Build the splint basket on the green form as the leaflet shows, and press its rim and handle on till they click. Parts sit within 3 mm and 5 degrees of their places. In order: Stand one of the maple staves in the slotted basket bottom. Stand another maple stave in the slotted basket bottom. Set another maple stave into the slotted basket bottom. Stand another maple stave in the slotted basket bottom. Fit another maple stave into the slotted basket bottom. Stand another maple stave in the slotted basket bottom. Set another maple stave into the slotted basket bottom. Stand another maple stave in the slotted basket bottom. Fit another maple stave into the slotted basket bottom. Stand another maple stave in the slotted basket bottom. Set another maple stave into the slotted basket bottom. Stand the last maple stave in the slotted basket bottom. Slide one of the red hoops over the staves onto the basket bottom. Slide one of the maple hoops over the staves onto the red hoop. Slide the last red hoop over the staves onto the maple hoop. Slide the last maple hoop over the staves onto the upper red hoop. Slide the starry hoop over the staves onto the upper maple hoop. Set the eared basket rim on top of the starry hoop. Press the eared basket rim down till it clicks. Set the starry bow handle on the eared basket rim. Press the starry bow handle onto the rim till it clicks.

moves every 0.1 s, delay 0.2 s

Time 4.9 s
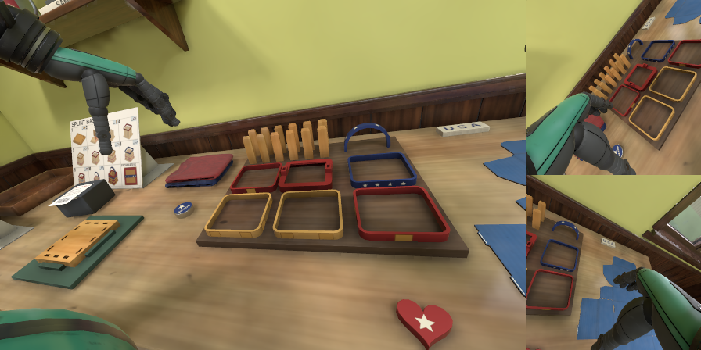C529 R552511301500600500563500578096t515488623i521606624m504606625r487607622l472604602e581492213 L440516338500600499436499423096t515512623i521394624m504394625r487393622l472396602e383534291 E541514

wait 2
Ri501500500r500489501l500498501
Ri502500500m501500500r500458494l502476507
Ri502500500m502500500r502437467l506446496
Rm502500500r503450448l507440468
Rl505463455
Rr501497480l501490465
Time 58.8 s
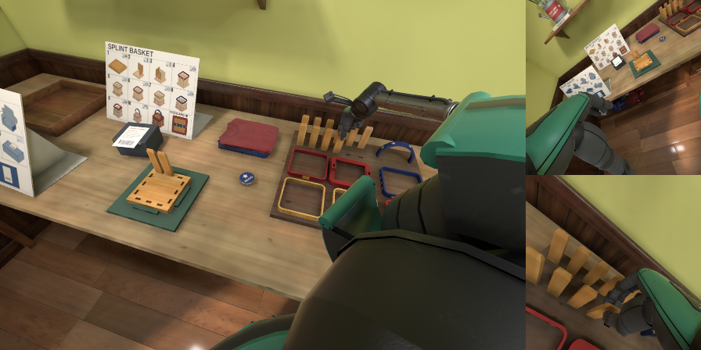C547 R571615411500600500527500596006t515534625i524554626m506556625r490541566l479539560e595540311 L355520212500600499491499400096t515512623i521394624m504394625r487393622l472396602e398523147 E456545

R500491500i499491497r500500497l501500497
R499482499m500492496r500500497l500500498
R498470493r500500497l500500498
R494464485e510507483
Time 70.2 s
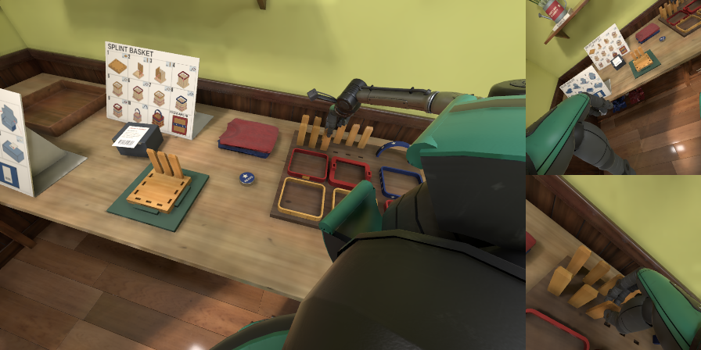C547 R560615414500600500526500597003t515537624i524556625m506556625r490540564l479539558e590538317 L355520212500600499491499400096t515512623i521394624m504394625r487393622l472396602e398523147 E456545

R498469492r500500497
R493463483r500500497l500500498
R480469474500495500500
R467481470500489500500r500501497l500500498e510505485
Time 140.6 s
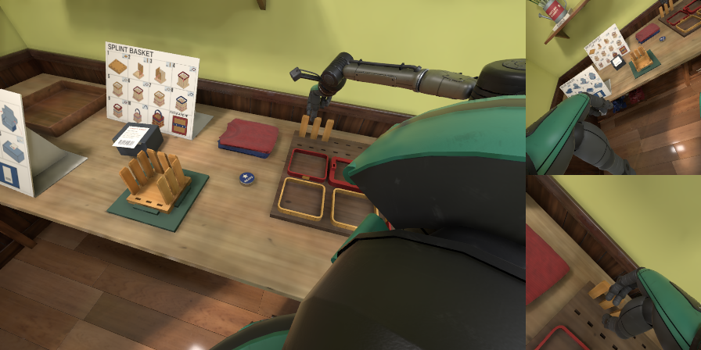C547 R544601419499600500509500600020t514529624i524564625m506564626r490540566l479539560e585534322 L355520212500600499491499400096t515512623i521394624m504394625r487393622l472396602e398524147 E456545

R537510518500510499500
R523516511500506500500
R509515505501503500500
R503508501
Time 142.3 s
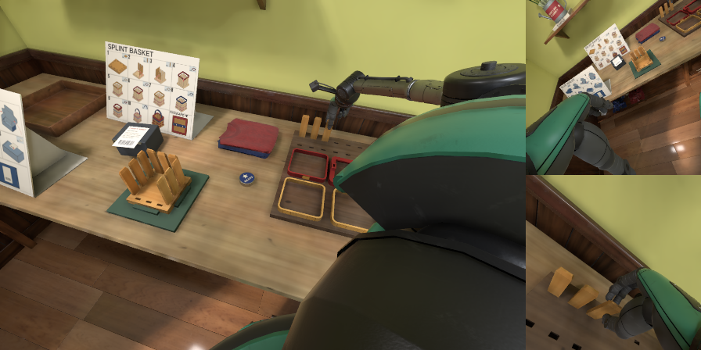C547 R563615428500600500526500597020t514529624i524564625m506564626r490540566l479539560e579537327 L355520212500600499491499400096t515512623i521394624m504394625r487393622l472396602e398524147 E456545

Ri500496500
Rt500505500i500496500m500494500
Rt500504500i500496500m500494500
Rt500504500i500496500m500494500
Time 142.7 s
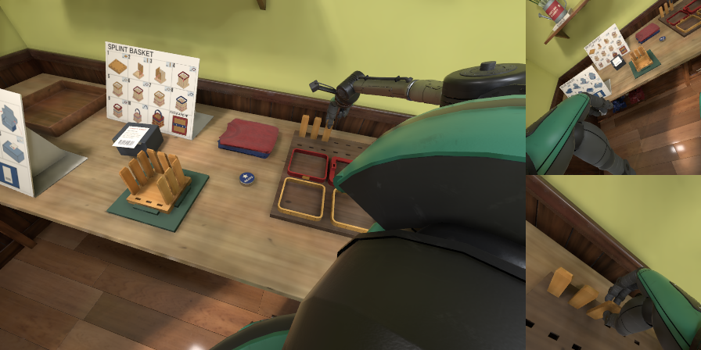C547 R563615428500600500526500597010t515535624i524560625m506559626r490540566l479539560e579538327 L355520212500600499491499400096t515512623i521394624m504394625r487393622l472396602e398524147 E456545

Rt499500500i500495500m500499499
Rt500500499i500495500
Rt500506498i499499499m500496498
Rt501514496i499498499m499492498r500500498l500500498
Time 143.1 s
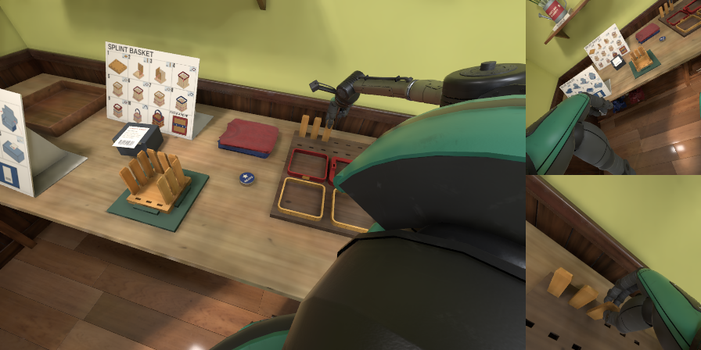C547 R563615428500600500526500597006t515535625i524556626m506556626r490540566l479539560e579538327 L355520212500600499491499400096t515512623i521394624m504394625r487393622l472396602e398524147 E456545

Rt502520493i498495497m499490496r500500497l501500497
Rt502520493i498492497
R500498500t502518494m499490495r500500497l501501497
R500491500r500500497
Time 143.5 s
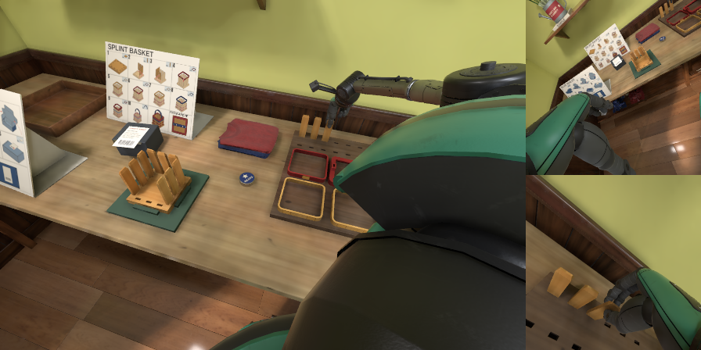C547 R563615428500600500526500596003t515537624i524556625m506555626r490540563l479539557e579538327 L355520212500600499491499400096t515512623i521394624m504394625r487393622l472396602e398524147 E456545

R500481498l500500498
R498470492r500500497l500500498
R494463484
R483469473t501518493r500501497l500501498
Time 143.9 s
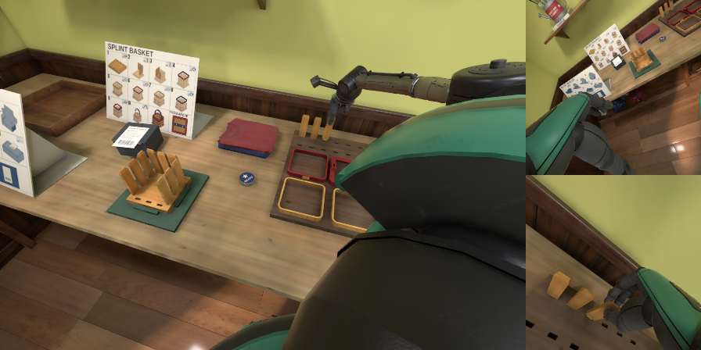C547 R563610427500600500526500596003t515537625i523556625m505554626r491540560l479540555e580537326 L355520212500600499491499400096t515512623i521394624m504394625r487393622l472396602e398524147 E456545

R472480465
R462491464
R455498466r499501499l500501499
R452501467
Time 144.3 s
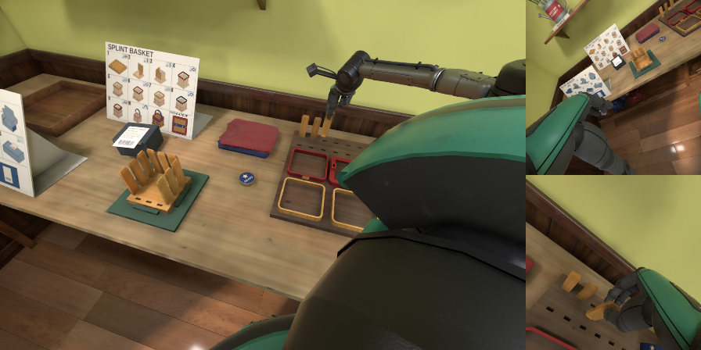C547 R555599416500600501526499596003t515537624i523556625m505554626r491541557l479541552e588532319 L355520212500600499491499400096t515512623i521394624m504394625r487393622l472396602e397523147 E456545

R452501467
R453501467r500501499l500500499
R453501468
R453501468500500500500
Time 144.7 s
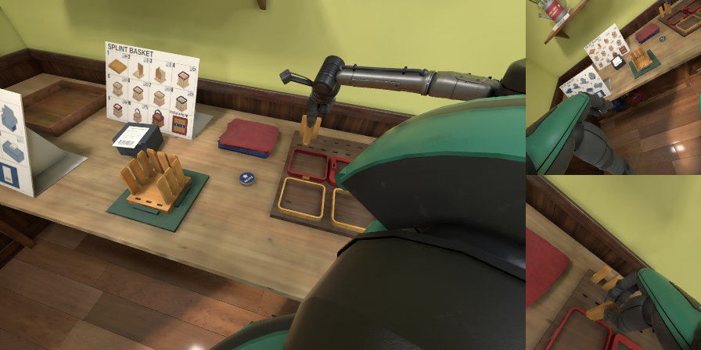C547 R536599402500600501526499596003t515537624i523556625m505554626r490542557l478542551e589531318 L355520212500600499491499400096t515512623i521394624m504394625r487393622l472396602e398523147 E456545

R453501468
R453501468
R452500468
R453500468
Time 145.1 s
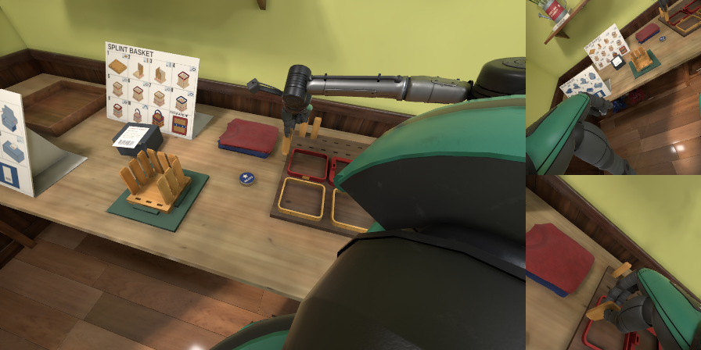C547 R516599389500600501527499596003t515537624i523556625m505554626r490542556l478542551e585533322 L355520212500600499491499400096t515512623i521394624m504394625r487393622l472396602e398523147 E456545

R453501468500501501500e471507520
R453501468
R453499468
R453501467
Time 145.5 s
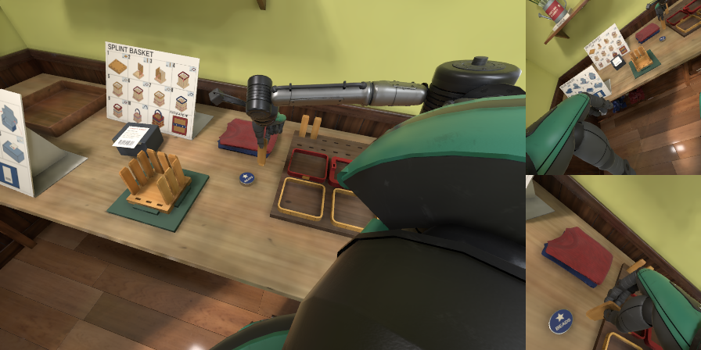C547 R496599375499600501527499596003t515537624i523556625m505554626r490542556l478542551e575537330 L355520212500600499491499400096t515512623i521394624m504394625r487393622l472396602e398524147 E456545

R453501468
R454500468t500517494r500501500
R453500467500500500500e451508511
R453500468e447508507
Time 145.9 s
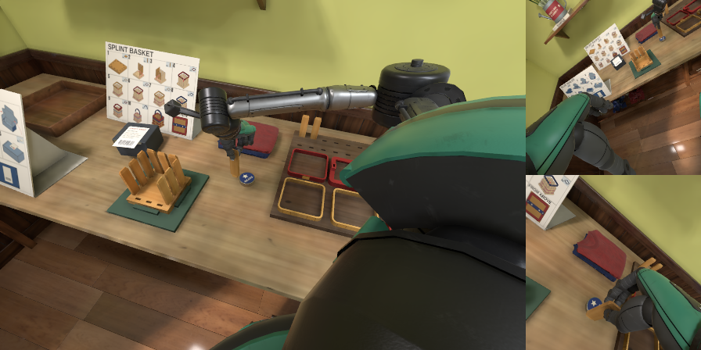C547 R477600361499600501527499596003t515537624i523556625m505554626r490542556l478542551e558542338 L355520212500600499491499400096t515512623i521394624m504394625r487393622l472396602e398524147 E456545

R453500468e447507503
R453500469e447507499
R452501471e446505495
R450501474500500501500e444496492
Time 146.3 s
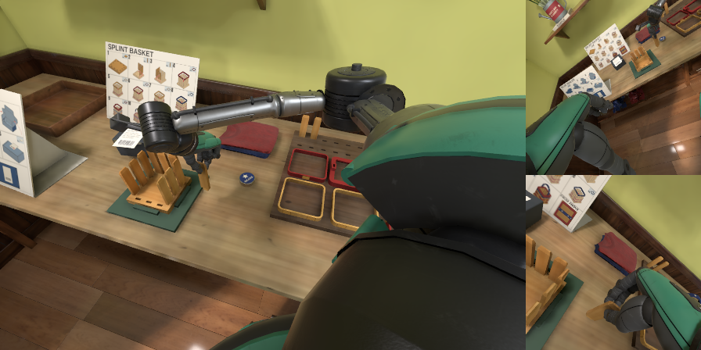C547 R457600348500600501528499596003t515537625i523556625m505554626r490543556l478542551e537545341 L355520212500600499491499400096t515512623i521394624m504394625r487393622l472396602e398524147 E456545

R448500477e444485489
R447500484e445487484
R446499491
R448500500
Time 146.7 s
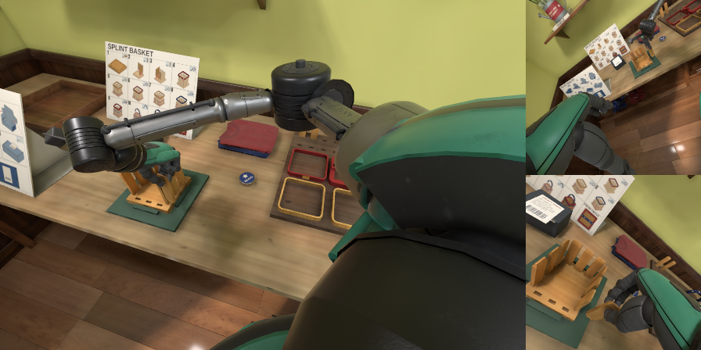C547 R436600337500600501528499596003t515537625i523556625m505554626r490543556l478542551e513543338 L355520212500600499491499400096t515512623i521394624m504394625r487393622l472396602e398523147 E456545

R452502509501500501500
R463506517
R474509522
R485512522
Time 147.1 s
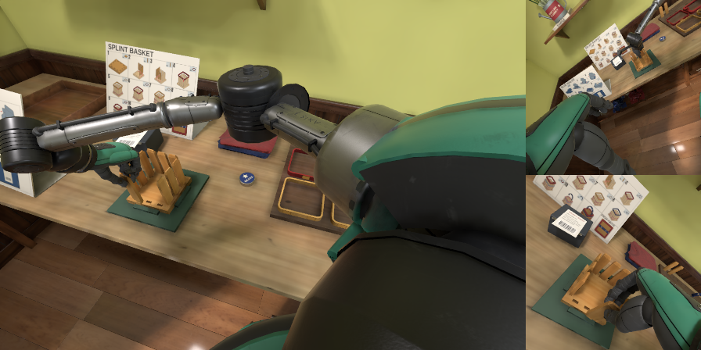C547 R415601338500600502528498596003t515537625i523556625m505554626r490543556l478542551e494543328 L355520212500600499491499400096t515512623i521394624m504394625r487393622l472396602e398524147 E456545

R492514518
R497510510
R500504504
hold
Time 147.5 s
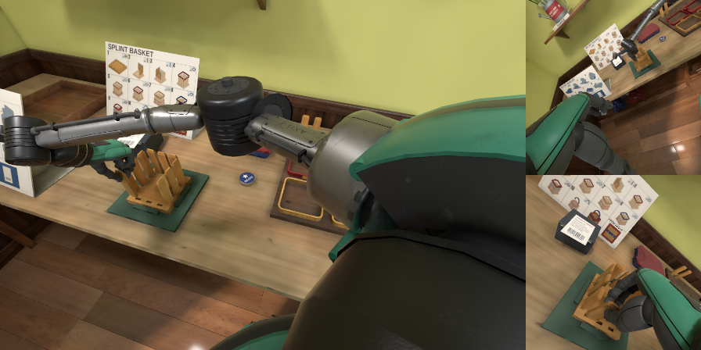C547 R409606346499600502528498596003t515537625i523556625m505554626r490543556l478542551e487545323 L355520212500600499491499400096t515512623i521394624m504394625r487393622l472396602e398524147 E456545

hold
hold
R500502501500497499500
R501504501499494498500
R501506500499493498500e503498503
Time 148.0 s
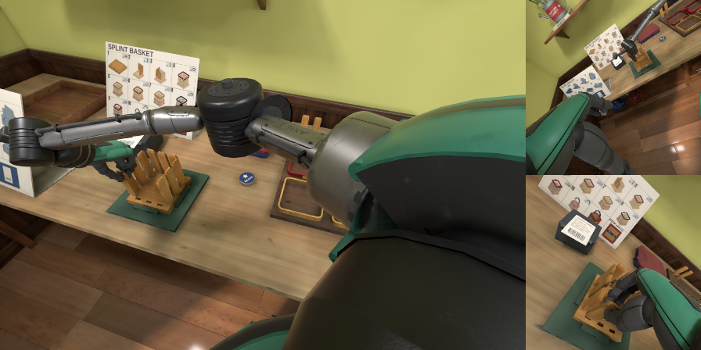C547 R409606346499600502528498596003t515537625i523556625m505554626r490543556l478542551e487545323 L355520212500600499491499400096t515512623i521394624m504394625r487393622l472396602e398524147 E456545

R501506500499494499500
R500505500t499517493i499491496m500491496
R500505500
R500505500
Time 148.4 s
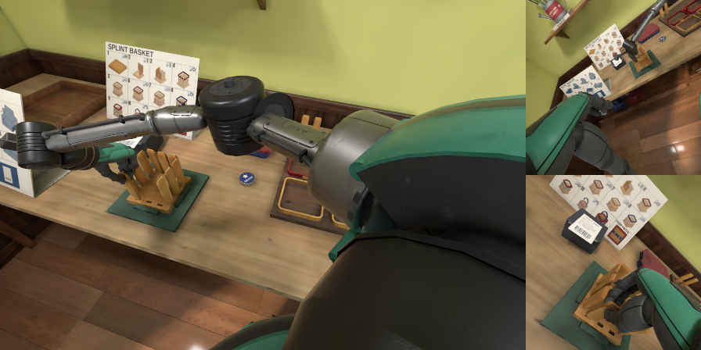C547 R409609346501600501519499598003t515537625i523556625m505554626r490543556l478542551e488545324 L355520212500600499491499400096t515512623i521394624m504394625r487393622l472396602e398524147 E456545

R500506500
R500507500
R500505500
hold
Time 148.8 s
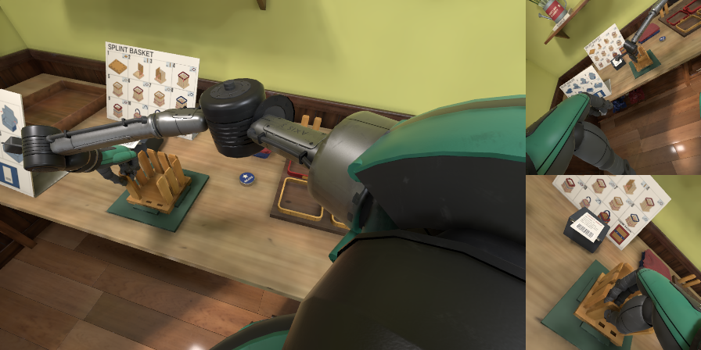C547 R409611346501600501519499598003t514537624i524555625m506554626r490543556l478542551e488546323 L355520212500600499491499400096t515512623i521394624m504394625r487393622l472396602e398524147 E456545

hold
Rt500514496i498495498m500493497
Rt500505499i499498499m500498499
Rt500499500i500501500m500501500
Rt500499500i501501500
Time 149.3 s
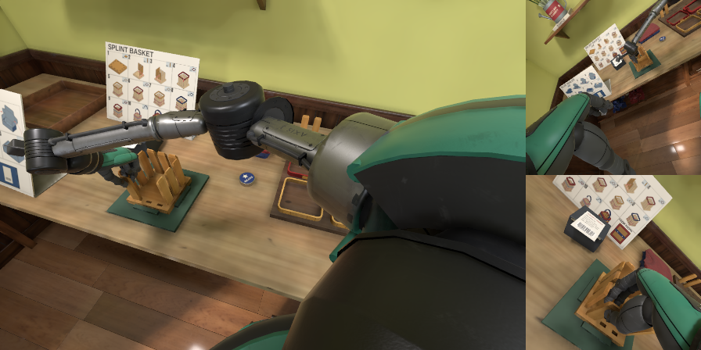C547 R409612346501600501519499598003t514537624i524555625m506554626r490543556l478542551e488547323 L355520212500600499491499400096t515512623i521394624m504394625r487393622l472396602e398524147 E456545

Rt500498500i501502500m500502500
Rt500498500i500502500m500502500
Rt500495499i500505500m500506499r500499501l500499501
Rt501497499m500506499r500500503
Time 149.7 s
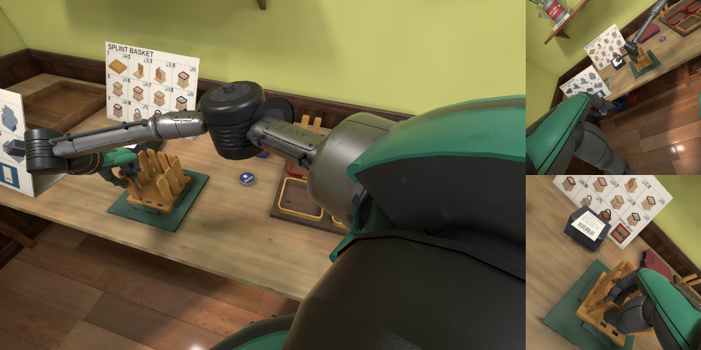C547 R409612346501600501519499598007t514535625i524557625m506556626r490543556l478542551e488547323 L355520212500600499491499400096t515512623i521394624m504394625r487393622l472396602e398524147 E456545

Rt501498500r500499504l501498505
Rr500497504l501499504
R500498500t500498500i500502500m500502500r500498505
R500487500r500500504l500500502
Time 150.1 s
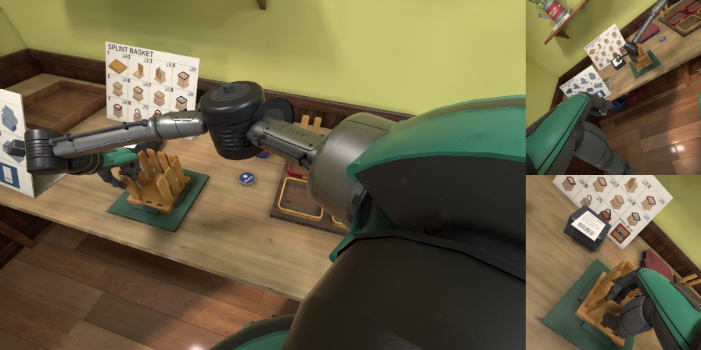C547 R409612346501600501519499598016t515531624i524562625m506562625r490543559l478540553e488547323 L355520212500600499491499400096t515512623i521394624m504394625r487393622l472396602e398524147 E456545

R502475501r500500504
R512465507l500500502
R524463514
R538473522500501500500r500500501l500500502e537484527
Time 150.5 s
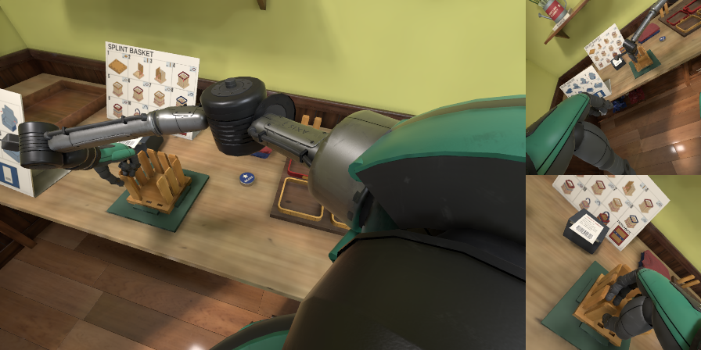C547 R409607347501600501519499598020t515529624i524564625m506564625r490541564l478540556e489545324 L355520212500600499491499400096t515512623i521394624m504394625r487393622l472396602e398524147 E456545

R547485527e545488527
R550491530e550492524
R550491530l501500501e550494519
R550492529499501500500e550495515
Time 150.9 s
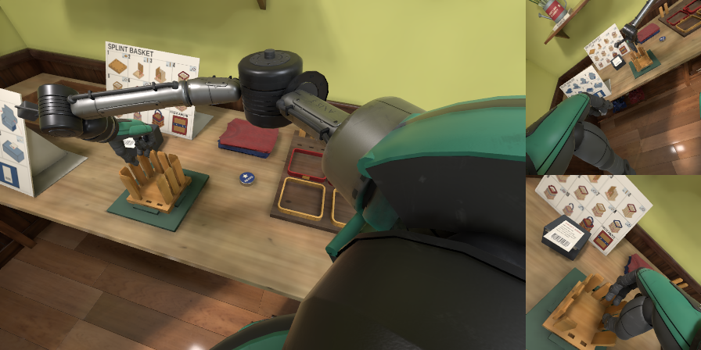C547 R423596355500600501520499598020t515529624i524564625m506564625r490540566l478539559e503538335 L355520212500600499491499400096t515512623i521394624m504394625r487393622l472396602e398523147 E456545

R550493529e549495511
R550495529500501499500e548496507
R550495530500501499500e547496503
R550497530e545496500
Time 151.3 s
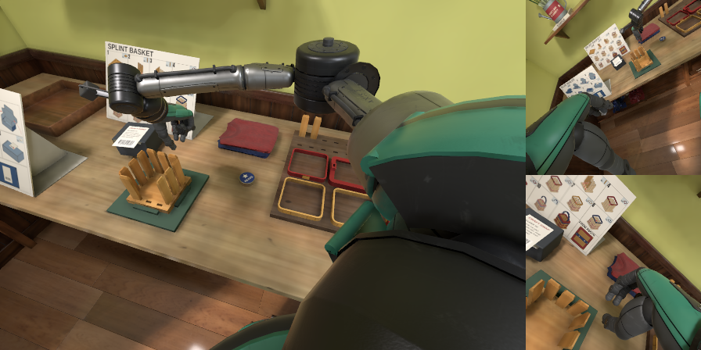C547 R444592367500600501520499598020t515529624i524564625m506564625r490540566l479539559e524536341 L355520212500600499491499400096t515512623i521394624m504394625r487393622l472396602e398523147 E456545

R551499529500501500500
R551501529500501500500
R550502529500501500500
R550504530499501500500
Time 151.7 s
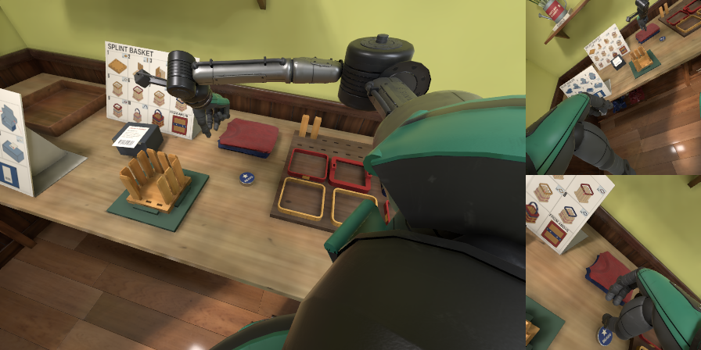C547 R465591380500600501521499598020t515529624i524564625m506564625r490540566l479539559e544535341 L355520212500600499491499400096t515512623i521394624m504394625r487393622l472396602e398523147 E456545

R550505529
R550506529500501500500
R550506529
R551506530500502500500
